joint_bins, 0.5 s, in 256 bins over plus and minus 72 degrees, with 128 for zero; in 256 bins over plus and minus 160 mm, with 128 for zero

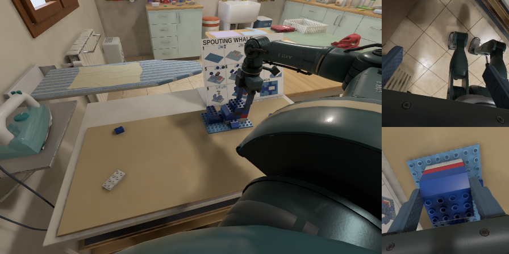R joints 66 94 -72 83 -88 84 -68, 344 -612 917, 1 0 -100, -85 53 0, 63. L joints -6 121 33 125 -50 91 -133, 300 282 1125, 0 0 -100, 0 -100 0, 110. Torso joints 373. Base. Head -45 43. Camera 88 -59 1307, 52 -52 -68, -71 -71 0

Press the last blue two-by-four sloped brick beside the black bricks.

128 128 128 128 128 128 128 170 128 128 128 128 128 128 128 255 128 128 128 128 128 128
